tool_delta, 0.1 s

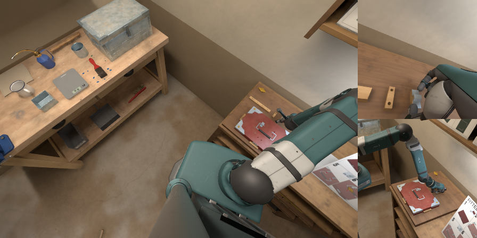R 669 871 335, -4 97 22, 95 -3 32, 20, tips 17 22 107, 17 70 108, 7 44 67. Camera 907, 0 93 36, 100 0 0

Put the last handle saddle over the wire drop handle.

R500492479501500500497t500502499i501496499m500500500
